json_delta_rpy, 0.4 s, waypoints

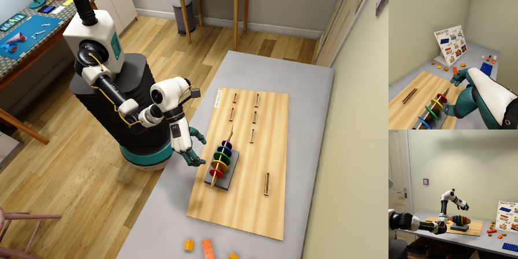R 561 -566 248, 50 -5 -87, -9 -100 0, 57, tips 15 11 124, 24 83 125, 7 82 126, -10 40 66, -21 39 60. Base. Camera 641 -863 864, -15 52 -84, 99 7 -14

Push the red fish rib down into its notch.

{"arm": {"position": {"x": 0.8, "y": 0.2, "z": 6.3}, "rotation": {"roll": 0.1, "pitch": -0.1, "yaw": 2.1}, "grip": 0.60, "thumb": {"thumb_x": 0.1, "thumb_y": -0.4, "thumb_z": 0.0}, "index": {"index_x": 0.0, "index_y": 0.2, "index_z": 0.0}, "middle": {"middle_x": -0.1, "middle_y": 0.0, "middle_z": -0.1}, "ring": {"ring_x": 0.0, "ring_y": -0.3, "ring_z": 0.2}, "little": {"little_x": 0.2, "little_y": 0.0, "little_z": 0.0}}, "base": {"forward": 0.3, "left": -0.4, "turn_left": 0.0}}
